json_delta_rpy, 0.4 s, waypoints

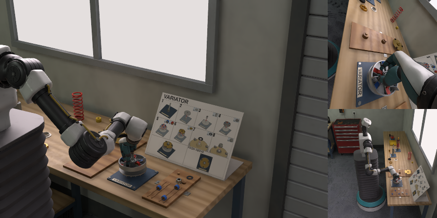R 352 -351 85, 0 0 -100, 64 76 0, 8, tips 15 29 124, 16 60 126, 6 45 63, -10 42 56, -22 41 51. Base. Camera -1043 -1230 1028, 82 41 -40, 45 -89 0

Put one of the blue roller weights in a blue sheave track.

{"arm": {"position": {"x": 4.4, "y": -7.5, "z": 36.8}, "rotation": {"roll": -0.5, "pitch": -0.4, "yaw": -2.0}, "grip": 0.15, "thumb": {"thumb_x": 0.0, "thumb_y": -3.0, "thumb_z": 0.0}, "index": {"index_x": -1.0, "index_y": 7.0, "index_z": -1.0}, "middle": {"middle_x": 0.0, "middle_y": -0.9, "middle_z": 9.5}, "ring": {"ring_x": 0.1, "ring_y": -2.0, "ring_z": 5.3}, "little": {"little_x": 1.0, "little_y": -2.0, "little_z": 5.0}}, "base": {"forward": 0.0, "left": -0.1, "turn_left": 0.0}}
